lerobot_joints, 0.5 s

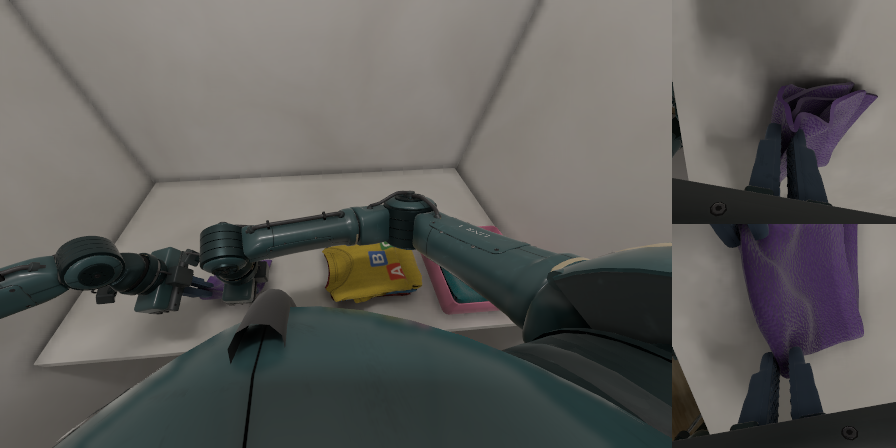R joints 61 -1 -86 95 50 -93 11, 363 109 854, 19 6 -98, 97 -16 18, 10. L joints 72 68 -97 122 77 -53 -45, 377 213 858, 13 -34 -93, 97 -13 18, 7. Torso joints 411. Base. Head -14 50. Camera 104 -19 1335, 62 -16 -77, -24 -97 0
{"right_j1.pos": 61.0, "right_j2.pos": -1.0, "right_j3.pos": -86.5, "right_j4.pos": 94.5, "right_j5.pos": 49.9, "right_j6.pos": -92.6, "right_j7.pos": 11.4, "right_grip.pos": 9, "left_j1.pos": 72.3, "left_j2.pos": 68.4, "left_j3.pos": -97.4, "left_j4.pos": 121.6, "left_j5.pos": 76.9, "left_j6.pos": -52.9, "left_j7.pos": -45.5, "left_grip.pos": 7, "t1.pos": 411.2, "forward.pos": 0.0, "left.pos": 0.0, "turn_left.pos": 0.0, "pan.pos": -14.1, "tilt.pos": 50.0}

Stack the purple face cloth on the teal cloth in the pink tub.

{"right_j1.pos": 67.5, "right_j2.pos": -0.8, "right_j3.pos": -81.0, "right_j4.pos": 94.0, "right_j5.pos": 53.8, "right_j6.pos": -97.1, "right_j7.pos": 8.3, "right_grip.pos": 5, "left_j1.pos": 79.9, "left_j2.pos": 67.0, "left_j3.pos": -93.5, "left_j4.pos": 120.2, "left_j5.pos": 83.9, "left_j6.pos": -58.8, "left_j7.pos": -46.5, "left_grip.pos": 6, "t1.pos": 411.5, "forward.pos": 0.0, "left.pos": -0.1, "turn_left.pos": 0.0, "pan.pos": -14.1, "tilt.pos": 50.0}
